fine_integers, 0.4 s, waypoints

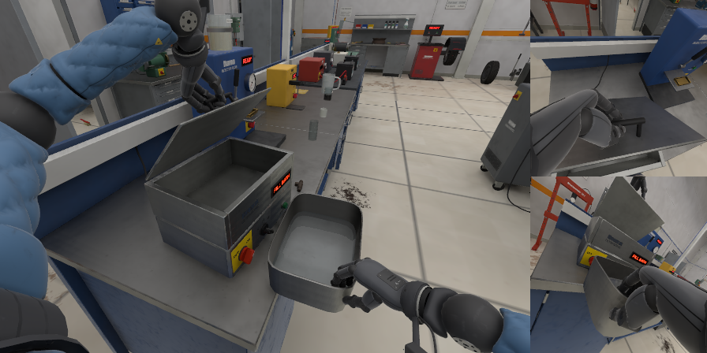R 466 98 74, 2 44 -90, 39 82 41, 11, tips 17 33 123, 25 64 125, 6 58 125, -13 56 121. L 547 495 403, 67 -26 -70, 18 -85 49, 0, tips 18 -47 121, 25 -61 126, 6 -48 123, -13 -50 117. Head 36 32. Camera 115 53 565, 69 49 -53, 58 -81 0
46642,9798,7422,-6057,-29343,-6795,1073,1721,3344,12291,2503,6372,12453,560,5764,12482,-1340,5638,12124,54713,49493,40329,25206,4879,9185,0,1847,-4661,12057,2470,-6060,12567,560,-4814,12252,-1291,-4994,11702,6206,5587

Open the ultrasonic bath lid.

46681,9831,7700,-5984,-29374,-6873,0,1839,6449,10800,2402,4849,11924,560,4591,11787,-1342,5497,12016,53689,58378,43914,23735,5736,9272,0,2409,-7190,10596,2264,-3779,11618,560,-4014,11852,-1391,-6294,12402,6216,5601
